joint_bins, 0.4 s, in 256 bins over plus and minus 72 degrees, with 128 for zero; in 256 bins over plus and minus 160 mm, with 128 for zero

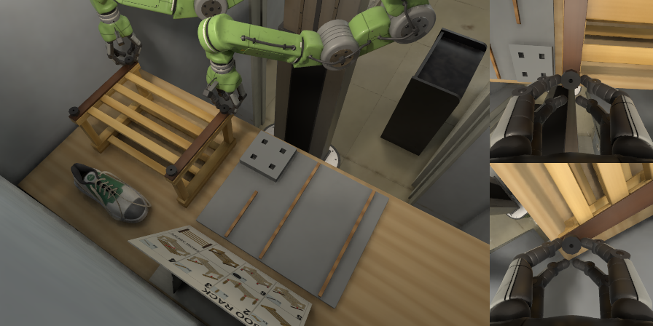R joints 46 -27 80 60 118 151 102, 343 -468 212, 0 0 -100, 87 -50 0, 25, tips 19 -19 147, 18 21 147, -18 9 143, -18 -11 144. L joints -48 -32 86 58 121 146 -98, 326 -74 212, 1 0 -100, 5 -100 0, 26, tips 19 20 147, 18 -22 147, -18 -14 145, -18 15 145. Torso joints 829. Base. Camera 822 371 1024, -38 -31 -87, -57 82 -4

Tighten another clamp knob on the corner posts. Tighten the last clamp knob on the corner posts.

127 124 126 137 122 135 201 21 127 127 128 128 129 128 128 128 129 128 126 128 131 124 133 126 130 126 48 20 128 125 127 128 133 126 128 132 126 128 124 127 126 128 128 128
